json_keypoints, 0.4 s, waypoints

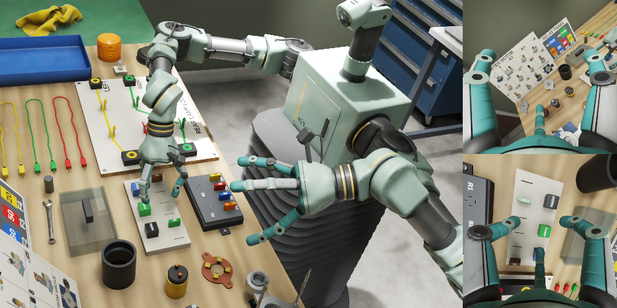R 547 21 95, 12 31 -94, 93 -36 0, 72, tips 0 -44 146, 38 22 146, -38 22 146. L 511 319 368, 84 -42 -35, -43 -90 6, 142, tips 0 82 147, 71 -41 147, -71 -41 147. Base. Camera 886 800 971, -43 -63 -65, -88 44 16
{"right": {"points": [532.0, -15.9, 208.5, 503.5, 38.0, 95.3, 589.7, 4.7, 95.5], "thumb": [0.0, -44.1, 146.4], "index": [38.2, 22.4, 146.4], "middle": [-38.3, 22.3, 146.4]}, "left": {"points": [410.6, 370.4, 409.4, 475.8, 246.6, 372.2, 545.9, 392.4, 363.0], "thumb": [0.0, 82.0, 146.6], "index": [71.1, -41.0, 146.5], "middle": [-71.1, -41.1, 146.5]}, "base": [0.0, 0.0, 0.000]}

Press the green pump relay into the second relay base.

{"right": {"points": [585.7, -32.6, 191.6, 543.8, 12.5, 78.7, 635.9, 3.6, 78.9], "thumb": [0.0, -44.3, 146.3], "index": [38.4, 22.6, 146.4], "middle": [-38.4, 22.3, 146.3]}, "left": {"points": [410.6, 370.3, 409.6, 475.7, 246.6, 372.2, 545.9, 392.4, 363.1]}, "base": [0.0, 0.1, 0.000]}
